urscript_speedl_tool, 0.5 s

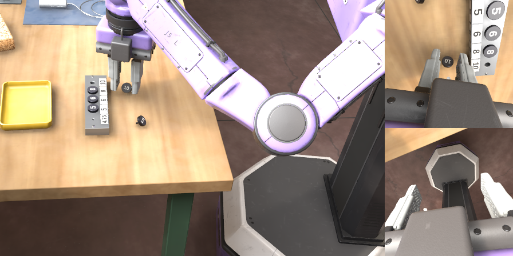R 105 380 1001, 0 100 0, 2 0 100, 94. L -61 589 779, 0 100 0, -99 0 15, 28. Camera 616, 7 66 75, 99 -10 0

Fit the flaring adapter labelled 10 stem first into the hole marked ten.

speedl(in_tool([0.000, 0.000, 0.000, 0.00, 0.00, 0.00]), a=5) # right
rq_move(0) # right
speedl(in_tool([-0.001, -0.001, 0.011, 0.00, 0.00, 0.00]), a=5) # left
rq_move(179) # left
